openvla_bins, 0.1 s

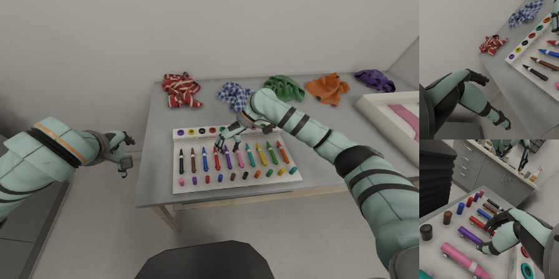R 68 40 582, 1 80 61, -99 8 -9, 30, tips 13 18 105, 20 61 105, 5 61 105. L -217 46 420, -2 62 78, 13 78 -61, 81, tips 13 10 103, 18 -89 104, 3 -90 105. Base. Camera 540, 2 -62 -79

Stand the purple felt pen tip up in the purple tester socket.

128 132 134 128 128 128 67 128 130 128 128 126 128 128 126 128 128 128 128 128 128 128 255 128 128 128 128 128 128 128 128 128 128 128 128
